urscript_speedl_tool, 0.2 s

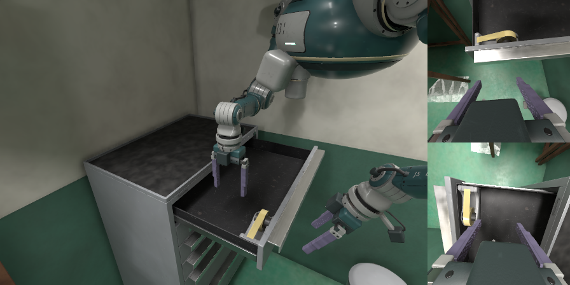R 30 413 559, 0 100 1, -84 0 55, 80. L 226 462 414, -42 87 27, 55 0 83, 80. Camera 1405, -2 43 90, 100 5 0

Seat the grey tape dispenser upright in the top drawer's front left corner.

halt
